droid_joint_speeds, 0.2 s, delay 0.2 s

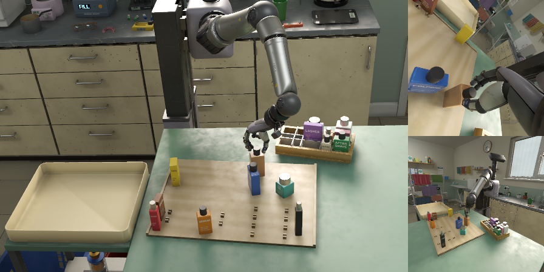R joints 133 33 -52 83 -2 -75 143, 220 -530 113, -1 0 -100, -92 40 1, 30, tips 13 18 105, 20 61 105, 5 61 106, -8 34 55. Torso joints 816. Base. Camera 268 -1876 1102, -13 81 -57, 99 10 -8

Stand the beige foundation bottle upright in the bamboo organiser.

[0.00, 0.00, 0.00, -0.01, 0.00, 0.00, 0.00, 0.66, 0.001, 0.011, -0.002, 0.000, -0.012, 0.000, 0.000, -0.015, 0.000, 0.000, 0.000, 0.000, 0.000, 0.000, 0.000, 0.00]
